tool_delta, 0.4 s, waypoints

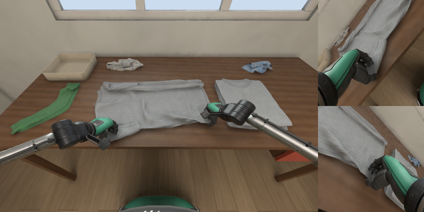R 234 514 351, 0 100 0, -5 0 100, 31, tips 15 24 124, 21 70 126, 4 70 125, -13 70 122, -28 72 110. L -207 516 269, -1 100 1, -34 0 -94, 32, tips 15 -23 124, 21 -69 125, 4 -70 125, -12 -70 122, -27 -73 109. Base. Head 0 45. Camera 1343, 0 76 65, 100 0 0

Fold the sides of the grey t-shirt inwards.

R500500510500500500499t500500500i500500500m500500500r500500500l500500500 L500499509t500499499i500500500m500501500r500500500l500500500
